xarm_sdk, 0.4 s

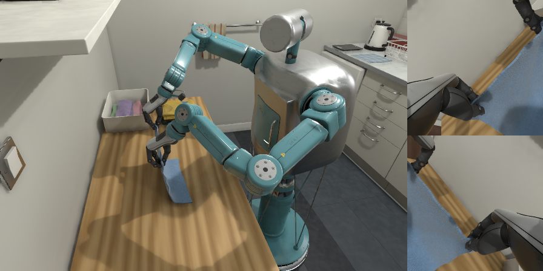R 587 -119 209, -1 0 -100, 99 14 -1, 0, tips 17 40 125, 22 53 126, 4 44 125. L 590 114 197, 0 0 -100, -99 14 0, 0, tips 16 -39 125, 21 -51 126, 4 -51 125. Base. Camera 613 806 772, -21 -80 -56, -97 25 0
right.set_servo_cartesian([587.5, -118.5, 208.5, -179.4, 0.1, 98.0])
right.set_gripper_position(0)
right.move_thumb(17.3, 39.6, 125.3)
right.move_index(21.7, 52.6, 126.2)
right.move_middle(4.1, 44.4, 124.6)
left.set_servo_cartesian([589.9, 113.8, 196.9, 179.9, 0.2, -98.2])
left.set_gripper_position(0)
left.move_thumb(16.2, -38.9, 125.0)
left.move_index(21.4, -51.1, 125.7)
left.move_middle(3.7, -50.8, 125.1)
base.move(0.0, 0.0, 0.0)

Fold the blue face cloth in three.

right.set_servo_cartesian([599.3, -119.0, 181.5, -180.6, 0.1, 98.0])
right.move_thumb(21.3, 82.0, 101.0)
right.move_index(18.3, 23.9, 110.3)
right.move_middle(6.0, 32.7, 116.6)
left.set_servo_cartesian([601.9, 114.5, 169.5, 181.0, 0.1, -98.2])
left.set_gripper_position(5)
left.move_thumb(21.3, -81.3, 100.4)
left.move_index(17.9, -23.3, 109.8)
left.move_middle(5.2, -37.3, 116.9)
base.move(0.0, -0.2, 0.0)
